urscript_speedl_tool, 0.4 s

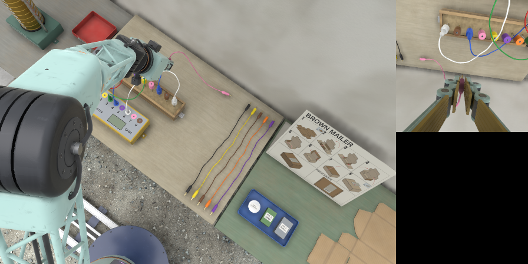R -29 981 536, 31 85 43, -81 0 58, 11. Camera 1282, 9 96 26, 100 -9 0

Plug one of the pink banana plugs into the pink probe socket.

speedl(in_tool([0.134, 0.072, 0.018, 0.01, -0.11, 0.01]), a=5)
rq_move(255)
